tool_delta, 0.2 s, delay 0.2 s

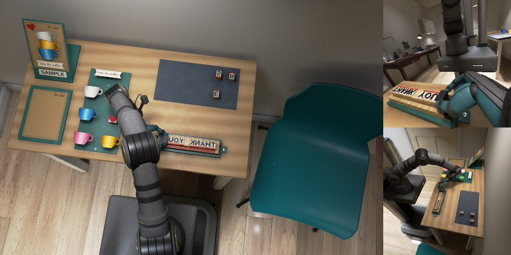R -83 1220 269, 83 55 -9, -12 2 -99, 10, tips 15 23 104, 13 54 105, 5 37 52. Base. Camera 2068, 1 97 25, 100 -1 0

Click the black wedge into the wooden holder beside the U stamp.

R489500509500500500490t504540478i507463477 B500500500
